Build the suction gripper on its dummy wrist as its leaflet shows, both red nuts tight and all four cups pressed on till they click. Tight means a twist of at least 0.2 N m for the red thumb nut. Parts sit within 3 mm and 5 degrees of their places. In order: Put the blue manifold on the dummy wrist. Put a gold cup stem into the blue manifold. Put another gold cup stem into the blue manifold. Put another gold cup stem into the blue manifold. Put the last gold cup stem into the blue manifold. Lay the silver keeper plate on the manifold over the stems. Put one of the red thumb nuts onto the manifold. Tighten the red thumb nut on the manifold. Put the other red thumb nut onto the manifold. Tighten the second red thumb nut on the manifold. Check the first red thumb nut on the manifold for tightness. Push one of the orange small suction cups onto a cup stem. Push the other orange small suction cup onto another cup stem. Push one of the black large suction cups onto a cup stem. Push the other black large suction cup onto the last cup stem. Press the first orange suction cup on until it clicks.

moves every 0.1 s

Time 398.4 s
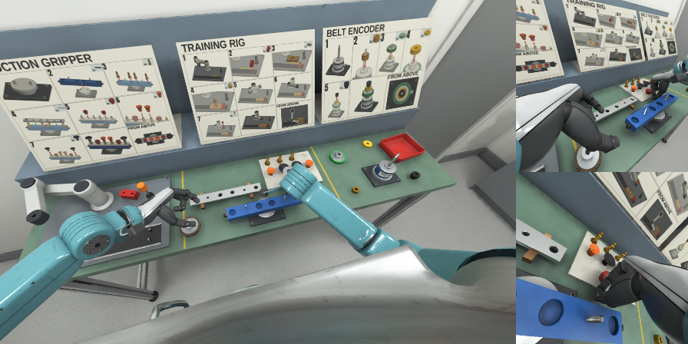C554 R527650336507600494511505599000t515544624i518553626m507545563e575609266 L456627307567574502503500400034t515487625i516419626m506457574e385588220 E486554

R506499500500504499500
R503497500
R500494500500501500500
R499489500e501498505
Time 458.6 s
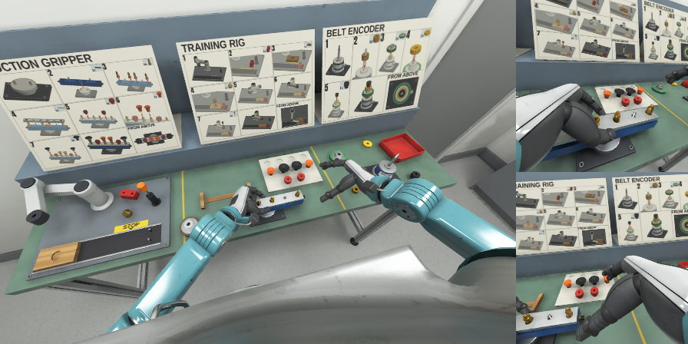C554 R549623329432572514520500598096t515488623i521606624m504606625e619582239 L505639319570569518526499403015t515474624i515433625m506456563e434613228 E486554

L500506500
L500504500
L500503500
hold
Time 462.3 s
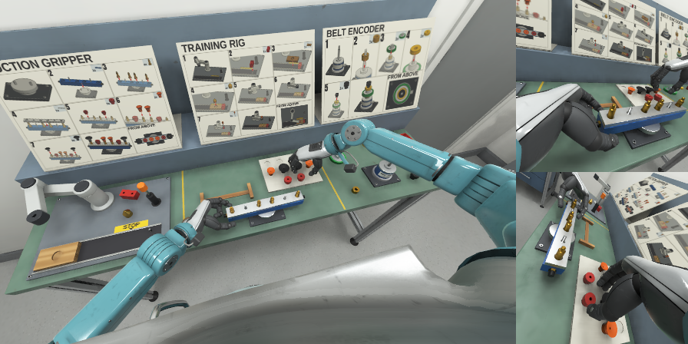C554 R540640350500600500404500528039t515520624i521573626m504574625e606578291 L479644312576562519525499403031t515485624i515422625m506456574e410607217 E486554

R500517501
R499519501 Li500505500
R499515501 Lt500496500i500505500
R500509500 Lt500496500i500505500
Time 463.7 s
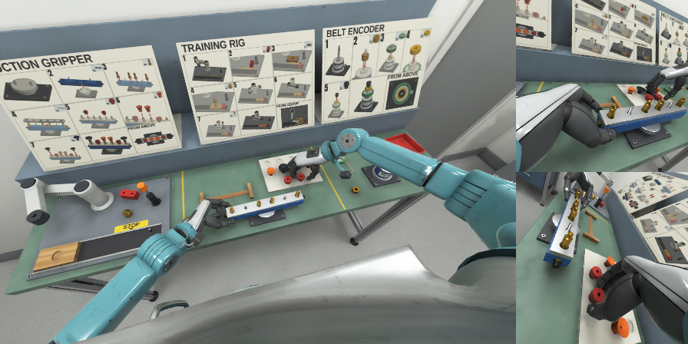C554 R539648350500600500404500528035t515521624i521570626m504572625e603581290 L478644312576562519525499403016t516475624i516431625m506456569e410607217 E486554

Rt500504500i500494500m500496500
Rt500504500i500494500m500496500 Lm500500497
Rt500504500i500494500m500496500
Rt500504500i500494500m500496500
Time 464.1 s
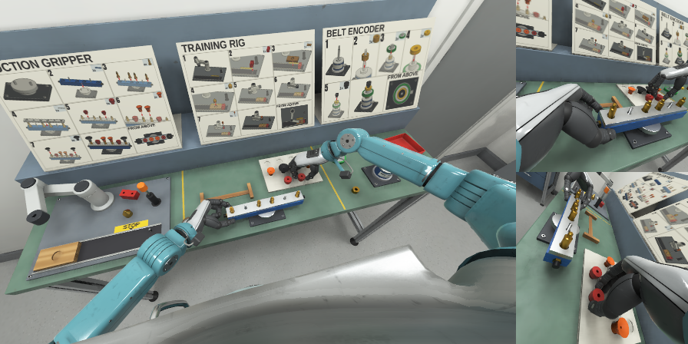C554 R539648350500600500404500528025t515526624i521564626m504567625e603581290 L478644312576562519525499403016t516475624i516431625m506456566e410607217 E486554

Rt500499500i500499499m500496500 Lm500500497
Rm500496500
Ri500500499m500496500
Rm500495500 Lt504465486m500499499
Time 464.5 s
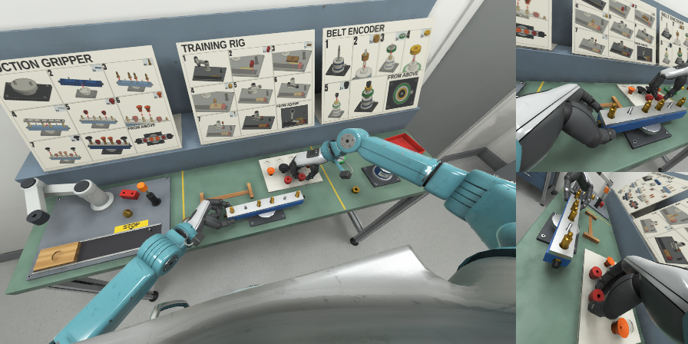C554 R539648350500600500404500528024t515524625i521563625m504563625e603581290 L478644312576562519525499403016t516475624i516431625m506456563e410607217 E486554

Rt500505499i500499500m499500500
Rt501510498i500496499m500499499
Rt501514497i500493498m500498498
Rt501510498i500494498
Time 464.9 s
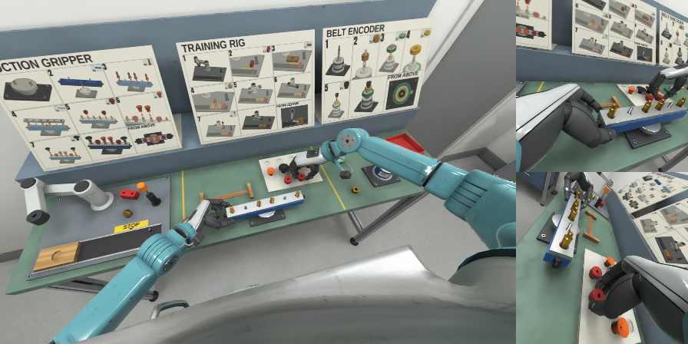C554 R539648350500600500404500528021t515527624i521563625m504563625e603581290 L478644312576562519525499403017t516475624i516431625m506455563e410607217 E486554

Rm500496498
Rt500508498
hold
Rm500497499
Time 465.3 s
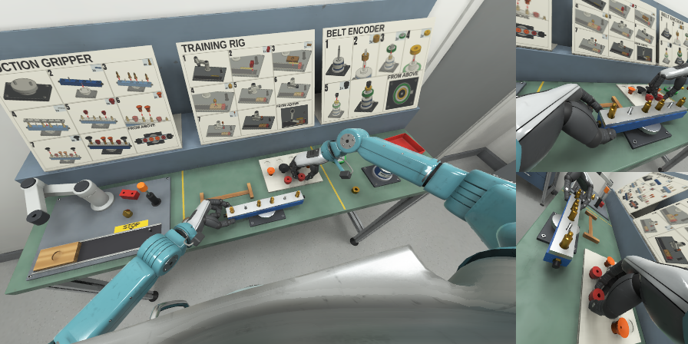C554 R539648350500600500404500528021t515527624i521563625m504562625e603581290 L478644312576562519525499403017t516475624i516431625m506455563e410607217 E486554

R500498500
R500490499
R499479499
R498466497
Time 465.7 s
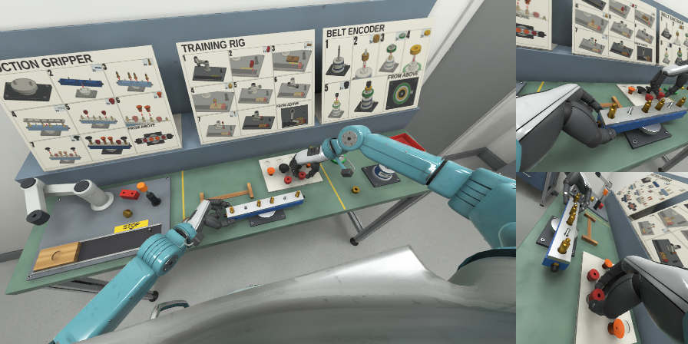C554 R539643350500600500404500528021t515527624i521563625m504562625e605579290 L478644312576562519525499403017t516475624i516431625m506455563e410607217 E486554

R496457494
R491457485
R485464477t501511498i499493498m501496499
R478479467t501512497i499492498
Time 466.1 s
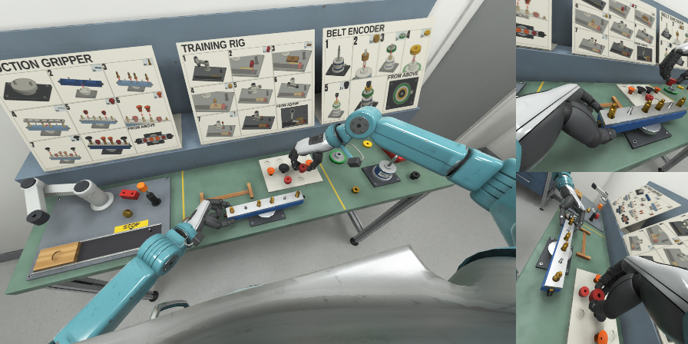C554 R535626344500600500404500528021t515527624i521563625m504562625e610573290 L478644312576562519525499403017t516475624i516431625m506455563e410607217 E486554

R473493460t501513497m501495498
R473501459m500495498
R476503463
R483506473
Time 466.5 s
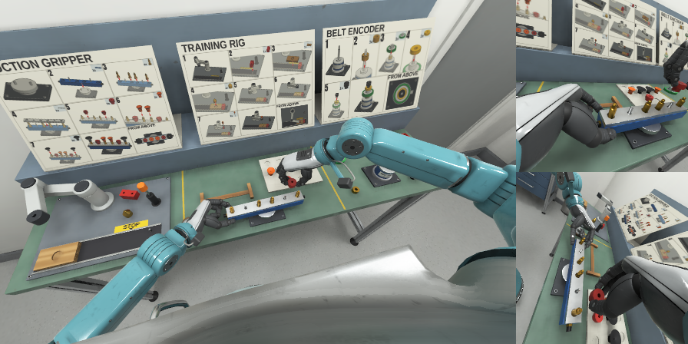C554 R524625327500600500404500528020t515527624i521563625m504562625e611575288 L478644312576562519525499403017t516475624i516431625m506455563e410607217 E486554

R489508484
R495508493t501510498i500493498
R498506497t500508498i500494498m500496499
R500504499
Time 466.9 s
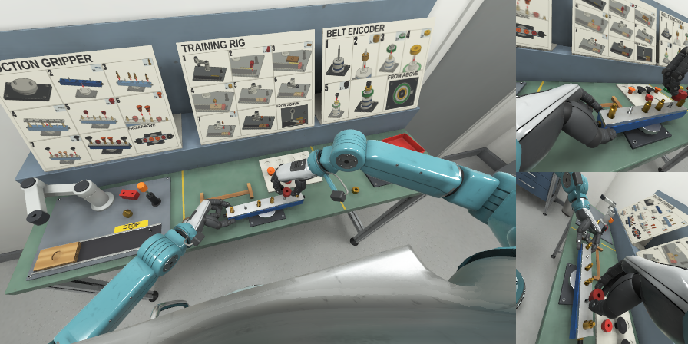C554 R521628323500600500404500528021t515527624i521563625m504562625e610577287 L478644312576562519525499403017t516475624i516431625m506455563e410607217 E486554

hold
Rm501497499
R500500501
Lt505465485
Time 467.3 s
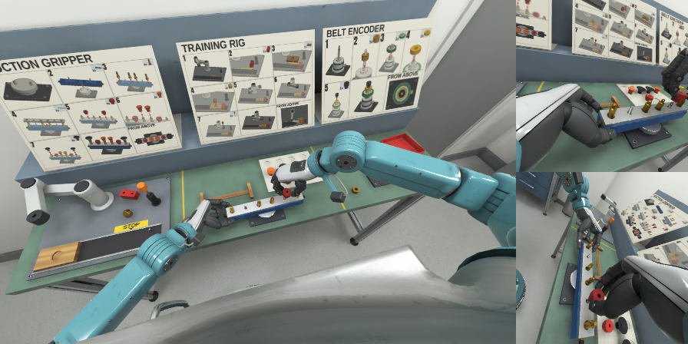C554 R521628323500600500404500528021t515527624i521562625m504562625e609578287 L478644312576562519525499403017t516475624i516431625m506455563e410607217 E486554

hold
R500500500
R499503500
R499506500
R499508500
